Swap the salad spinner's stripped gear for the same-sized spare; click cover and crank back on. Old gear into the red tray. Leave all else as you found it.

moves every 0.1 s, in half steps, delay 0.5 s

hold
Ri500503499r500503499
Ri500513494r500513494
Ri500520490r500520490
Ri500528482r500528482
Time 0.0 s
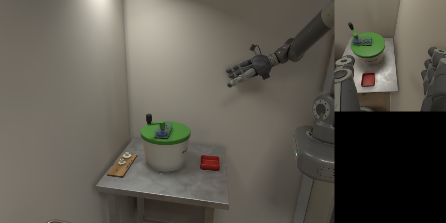C518 R577549522417550525527496596152t500408676i530590678m500590678r470590678e647462421

hold
Ri500521485
Ri500520486r500520486
Ri500522484r500522484
Rt500501500i500523483m500499500r500523483
R502496513503502500500t500509500i500520485m500491500r500520485
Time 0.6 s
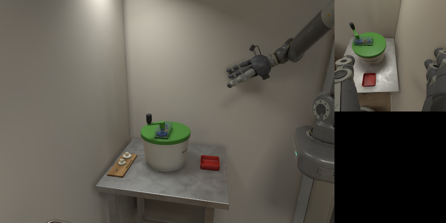C518 R576550520417550524526497597152t500407676i530604671m500590678r470604672e647462422

R487498509504498499500t500512500i500517487m500488500r500517487
R460502499504492499500t500511500m500489500
R432506488504480499500t500507499m500490499
R416512477503470500500t500505500m500489500
R412514468500468500500t500504500m500489500
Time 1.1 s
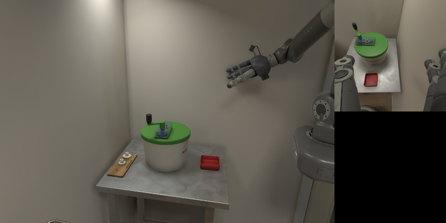C518 R575550519416550522524498597152t500410676i530609669m500588679r470609669e646462422

R412512461502468499500t500505500m500489500
R412510461502468496500t500507500m500489500
R414510464502470489500t500509499m500489499
R415510465504474482500t500509499m500489500
R416508463505482476500t500509499m500488500
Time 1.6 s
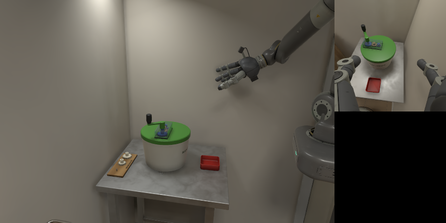C518 R558552513414550507506496600124t500422676i530624657m500569678r470624657e644461432

R414508461507492472500t500509500m500489501
R413508459509498471500t500509500m500495500
R413508459509500471500t500510500m500496500
R415506461508502474500t500510500
R417506461508504477500t500510500
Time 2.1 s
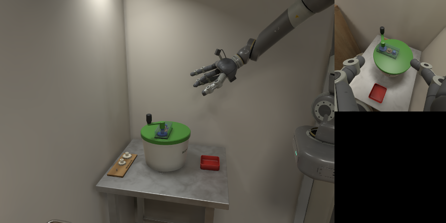C518 R534556502422561487480495598097t500433676i530624657m500553678r470624657e638462444

R431506466507504482500t500509500
R451504477505502489500t500508500i500498502m500484498r500498502
R473502487502500493500t500502500i500501500m500499500r500501500
R490502497t500508499i500499501m500490498r500499501
Rt500501500i500501499m500508501r500500499
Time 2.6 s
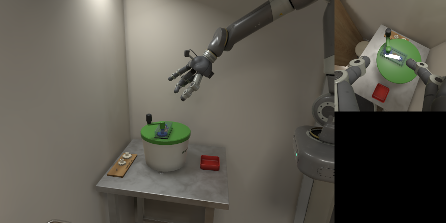C518 R511558491441580491478494597077t500445676i530625657m500546678r470624657e629463450

hold
R502498499r500504496
Rr500505496
B504500500
B512500500
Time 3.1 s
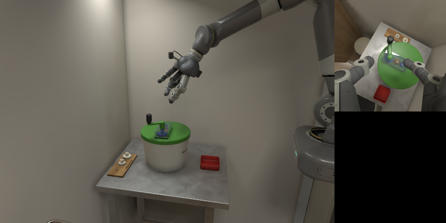C518 R503559488446584494478493597061t500454676i530624657m500538677r470622659e623465453

B519500500
B516500500
hold
hold
hold
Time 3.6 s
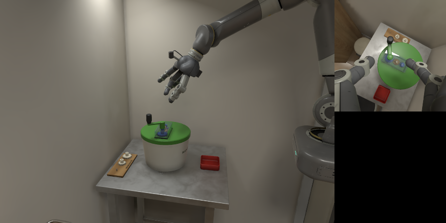C518 R502559489445584494478493597069t500453676i530625657m500545678r470624657e622465453

hold
hold
hold
R500518500500498500500t500503500m500496500
R497542500500494500500t500512500m500488500
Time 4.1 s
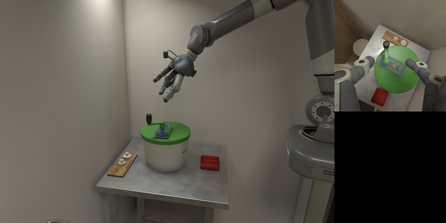C518 R498559490446584494478493597069t500453676i530625656m500545678r470625657e618465455

R496566498500490500500m500488500
R496580498500488500500t500512500m500487500
R497588500500486500500t500503500i500499501m500495499r500499501
R496586501500488500500t500510498i500495505m500485496r500496503
R497566500500492503500t500502499i500500501m500497499r500499500
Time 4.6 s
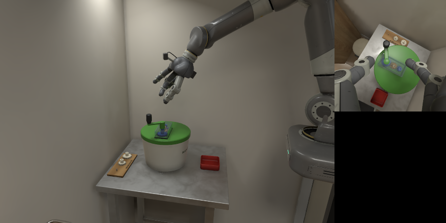C518 R498564490446584492476493597064t500455676i530625656m500542679r470625657e616465457

R500548500500496503500t500508498i500496504m500489497r500498502
R502534499500498500500t500502501i500502498m500501502r500503498
R500526500t500503501m500498502
R500514500t500502501m500499502
Rt500504501m500496501
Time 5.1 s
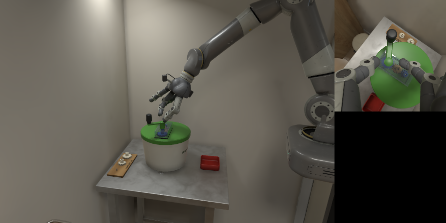C518 R496586490447584486465493593034t500468675i530623659m500525676r470622659e608471469

Rt500505500m500495500
R500500500t500505500m500495500
Rt500505500m500499500
R500500500t500503499m500494498
Rt500510496i500499500m500482493r500498502
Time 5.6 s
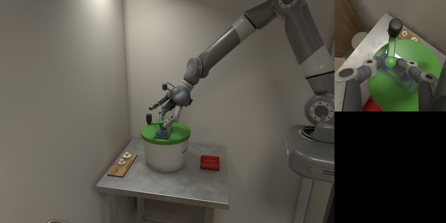C518 R497591490447584486464493593028t500472676i530622660m500523678r470624658e606473472

Rt500517493i500496503m500471487r500494505
Rt500520492i500492506m500468485r500491508
Rt500521492i500494505r500491507
R500496500i500496503r500492506
R500486500500498500500i500498501r500493505
R500480500
